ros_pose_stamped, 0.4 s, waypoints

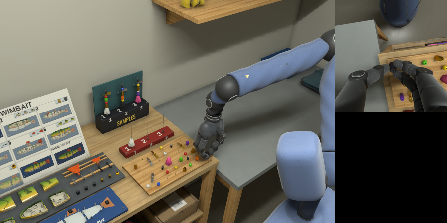R 577 -148 922, 0 0 -100, 14 99 0, 8, tips 0 -16 176, 15 15 178, -15 15 178. Base. Camera -211 671 1937, 65 -49 -59, -57 -82 5
pose: {position: {x: 0.5773, y: -0.1481, z: 0.9218}, orientation: {x: 0.070, y: 0.998, z: -0.002, w: 0.000}}
gripper: {position: 0.0081}
thumb: {thumb_x: 0.0000, thumb_y: -0.0156, thumb_z: 0.1764}
index: {index_x: 0.0152, index_y: 0.0148, index_z: 0.1778}
middle: {middle_x: -0.0152, middle_y: 0.0153, middle_z: 0.1782}
base: {forward: 0.0000, left: 0.0000, turn_left: 0.000}

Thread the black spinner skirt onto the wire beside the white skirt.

gripper: {position: 0.0000}
thumb: {thumb_x: 0.0000, thumb_y: -0.0110, thumb_z: 0.1746}
index: {index_x: 0.0152, index_y: 0.0116, index_z: 0.1768}
middle: {middle_x: -0.0152, middle_y: 0.0102, middle_z: 0.1767}
base: {forward: -0.0001, left: 0.0001, turn_left: 0.000}
